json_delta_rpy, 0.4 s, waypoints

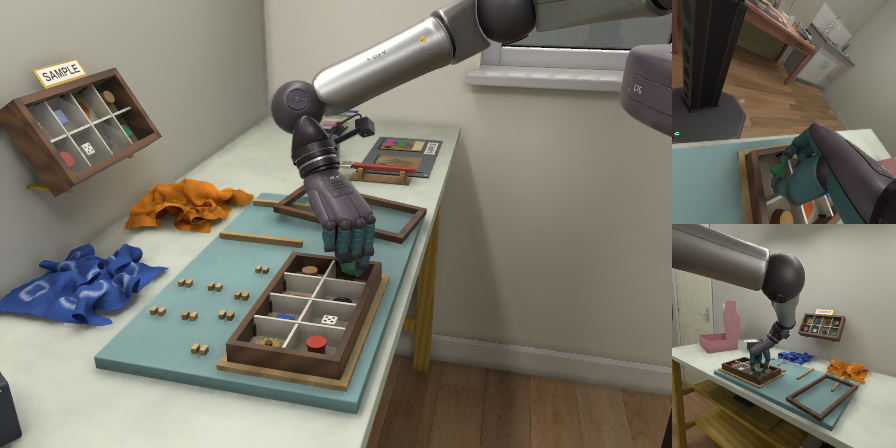R 468 -160 885, 0 0 -100, -43 90 0, 10, tips 15 29 124, 15 64 125, 7 44 65, -10 41 58, -21 41 53. Base. Camera 603 631 1309, -13 -90 -41, -99 14 -1

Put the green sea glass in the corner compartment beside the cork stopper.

{"arm": {"position": {"x": -0.3, "y": -0.4, "z": -22.2}, "rotation": {"roll": 0.1, "pitch": -0.2, "yaw": -0.6}, "grip": 0.00, "thumb": {"thumb_x": 0.9, "thumb_y": 7.3, "thumb_z": -1.6}, "index": {"index_x": 0.9, "index_y": -6.7, "index_z": -1.8}, "middle": {"middle_x": -0.1, "middle_y": 0.0, "middle_z": -0.1}, "ring": {"ring_x": -0.1, "ring_y": -0.2, "ring_z": 0.4}, "little": {"little_x": 0.4, "little_y": 0.0, "little_z": -0.1}}, "base": {"forward": 0.0, "left": 0.1, "turn_left": 0.0}}
